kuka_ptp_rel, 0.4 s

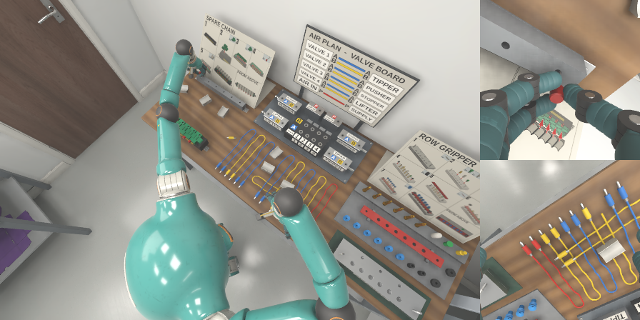R joints 126 39 -55 103 112 -108 8, 372 11 1088, 0 0 -100, 0 100 0, 126, tips 0 -75 146, 12 74 147, -12 74 147. L joints 18 85 43 43 -125 92 99, 305 858 931, 15 25 -96, -87 50 0, 2, tips 0 11 145, 12 -7 146, -12 -10 147. Torso joints 407. Base. Camera 251 -63 1905, 8 36 -93, 93 -35 -6

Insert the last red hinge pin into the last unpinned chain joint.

L: PTP_REL {A1 -0.03, A2 5.26, A3 1.08, A4 -2.37, A5 1.93, A6 3.14, A7 -2.48}
L: GRIP(0.0)
